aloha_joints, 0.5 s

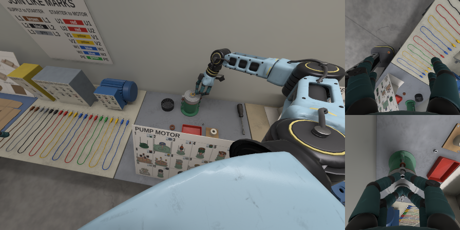R joints 73 72 -87 86 -82 69 30, 489 -390 165, 8 23 -97, -94 33 0, 4, tips 18 -10 130, 19 10 130, -19 6 130, -19 -4 130. L joints 136 82 -123 113 -80 100 29, 399 382 354, 0 0 -100, 100 0 0, 112, tips 19 66 131, 19 -66 131, -19 -66 131, -19 66 131. Torso joints 847. Base. Head -26 57. Camera 116 -31 684, 49 -23 -84, -43 -90 0
[2.379, 1.439, -2.146, 1.965, -1.393, 1.745, 0.513, 1.00, 0.019, 0.066, 0.131, 0.019, -0.066, 0.131, -0.019, -0.066, 0.131, -0.019, 0.066, 0.131, 1.269, 1.256, -1.515, 1.509, -1.436, 1.205, 0.529, 0.04, 0.018, -0.010, 0.130, 0.019, 0.010, 0.130, -0.019, 0.006, 0.130, -0.019, -0.004, 0.130, 0.847, 0.000, 0.000, 0.000, -0.450, 1.000]

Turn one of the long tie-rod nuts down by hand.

[2.379, 1.439, -2.146, 1.965, -1.394, 1.744, 0.512, 1.00, 0.019, 0.066, 0.131, 0.019, -0.066, 0.131, -0.019, -0.066, 0.131, -0.019, 0.066, 0.131, 1.251, 1.315, -1.512, 1.691, -1.761, 1.102, 1.901, 0.00, 0.018, 0.006, 0.122, 0.019, -0.014, 0.117, -0.019, -0.016, 0.116, -0.019, 0.019, 0.115, 0.847, 0.000, 0.000, 0.000, -0.447, 1.000]
